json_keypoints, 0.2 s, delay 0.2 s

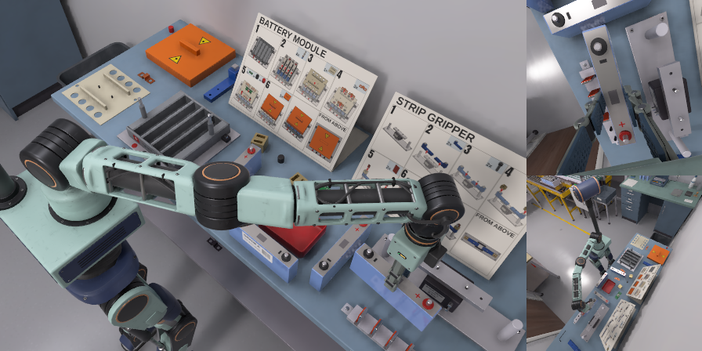R 372 -607 1011, -1 -1 -100, 100 -8 -1, 33. Base. Camera -124 -682 1914, 44 41 -80, 68 -74 0
{"arm": {"points": [373.6, -606.2, 1130.6, 345.7, -604.8, 1010.9, 398.3, -609.1, 1010.2]}, "base": [0.0, 0.0, 0.000]}

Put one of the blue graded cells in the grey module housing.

{"arm": {"points": [373.9, -583.0, 1192.2, 352.2, -581.5, 1072.4, 393.2, -586.9, 1072.1]}, "base": [-0.1, 0.1, 0.000]}
